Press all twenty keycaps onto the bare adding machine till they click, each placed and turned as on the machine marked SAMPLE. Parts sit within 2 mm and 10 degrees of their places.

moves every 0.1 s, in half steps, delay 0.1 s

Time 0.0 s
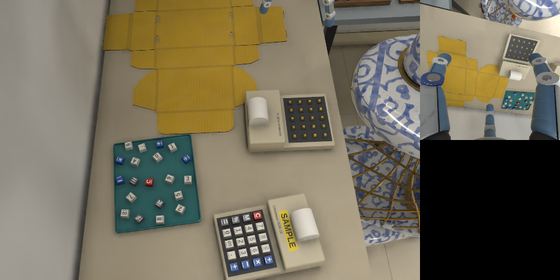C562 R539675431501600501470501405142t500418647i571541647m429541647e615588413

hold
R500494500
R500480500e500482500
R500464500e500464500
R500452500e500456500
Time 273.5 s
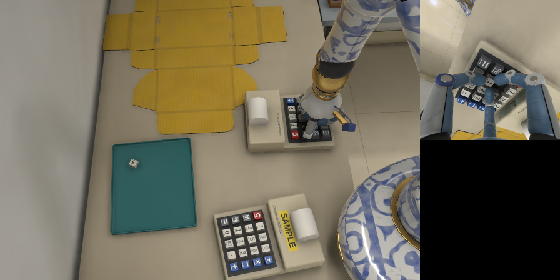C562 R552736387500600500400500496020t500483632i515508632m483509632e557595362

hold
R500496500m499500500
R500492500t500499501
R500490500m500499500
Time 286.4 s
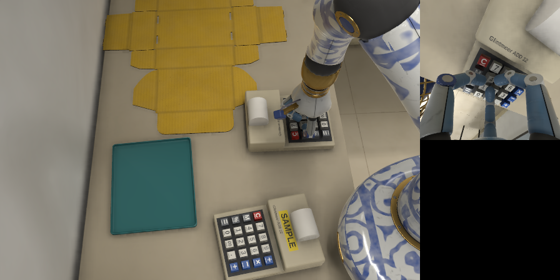C562 R546733387500600500498500600015t500485633i513508633m487508633e542597350

R500506500t500504500i496497500m504497500
R501506498t500504500i496497500
R501506496t500502499i497498498m503498498
R501504496t500501500i498499500m501500500
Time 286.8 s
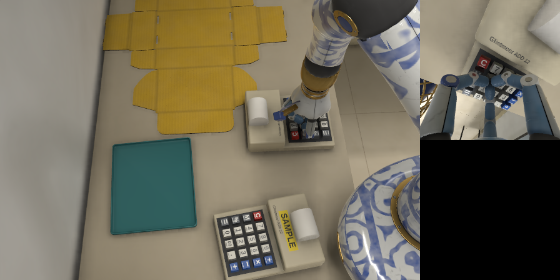C562 R546734387500600500498500600005t500490633i509505633m491505633e542598351

R499502497t500501500
Ri500500501
hold
R500500500
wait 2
R501502503
R501504503
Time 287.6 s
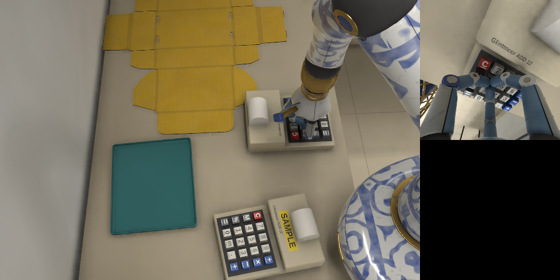C562 R546735386500600500498500600003t500491632i508504633m492505633e542598351

R500506500
R500506500
R500500500i500501500
hold
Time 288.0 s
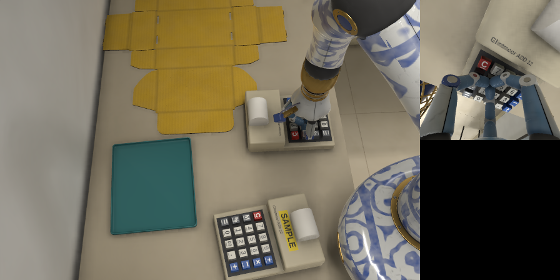C562 R546736387500600500498500600003t500491632i508504632m492505632e542599352

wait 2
Rm499500500
hold
Rt500499500i501501500m498500500
R500490500t500493500i507504500m493503500
R502478501t500486501i512507501m488507501
R507462505t500483502i515508501m486509501
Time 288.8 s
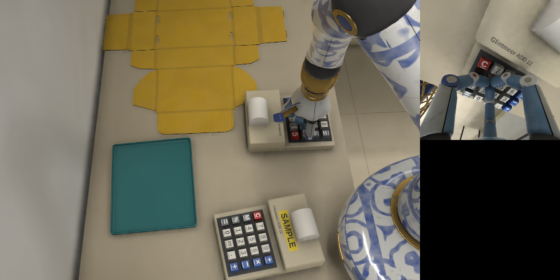C562 R546735387500600500498500600006t500489632i509506632m490505632e542598351

R512448513t500483502i516509502m485509502
R516442519t500485505i516509508m485509508
R521442523t500485511i514508512m486508512
R524444527t500484511i512507510m488507510
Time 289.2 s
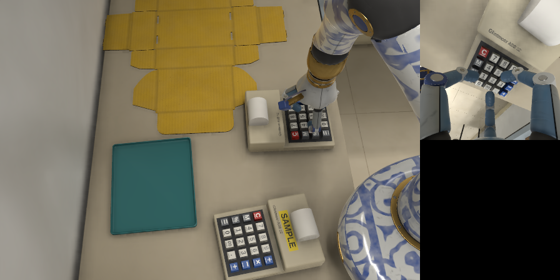C562 R548724389500600500498500600047t500468635i527516636m473516635e546592346

R527450530t500486507i513507506m487508506
R523468524498498499500
R515488517t500495500
R507500509
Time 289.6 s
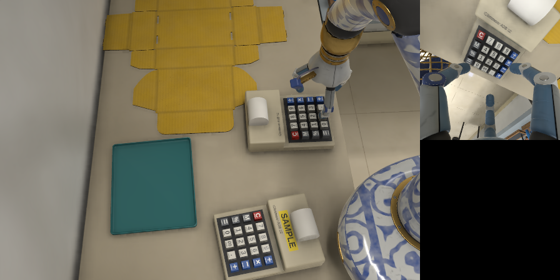C562 R554714395500600500497500600083t500451647i543525646m457525646e551588343

R503502503501500498500t500498500
hold
hold
hold
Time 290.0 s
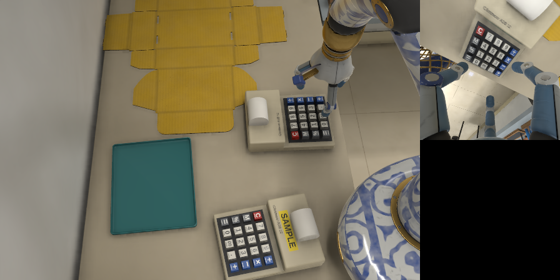C562 R555714396501600500497500600088t500448646i545526646m455526646e550588344

hold
hold
hold
hold
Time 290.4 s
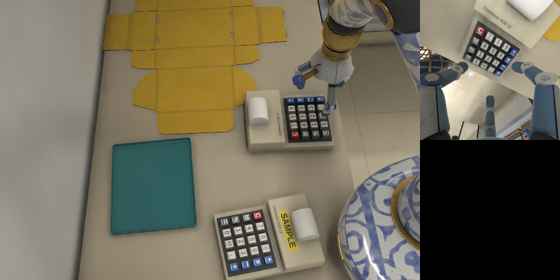C562 R555714396501600500497500600088t500448647i545526646m455526646e550588344

hold
hold
hold
hold
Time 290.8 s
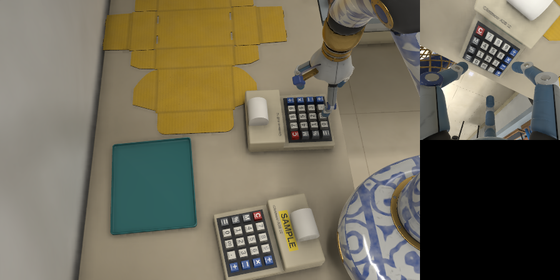C562 R555714396501600500497500600088t500448647i545526646m455526646e550588344

done
